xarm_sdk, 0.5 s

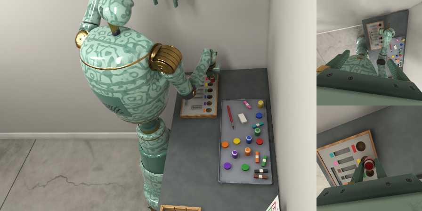R 451 -189 77, 16 7 -99, 33 -94 -1, 31. L 346 -47 637, 0 0 -100, 0 -100 0, 110. Base. Camera -741 -917 1390, 48 51 -72, 53 -82 -23
right.set_servo_cartesian([451.3, -189.3, 76.7, -179.3, -9.9, 19.2])
right.set_gripper_position(236)
left.set_servo_cartesian([345.6, -47.4, 637.1, 180.0, 0.0, 0.0])
left.set_gripper_position(850)
base.move(0.0, 0.0, 0.0)

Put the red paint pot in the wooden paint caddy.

right.set_servo_cartesian([495.9, -150.5, 66.8, -179.5, -10.5, 22.7])
right.set_gripper_position(167)
left.set_servo_cartesian([345.2, -47.5, 637.2, 180.0, 0.1, 0.0])
base.move(0.0, 0.1, 0.0)
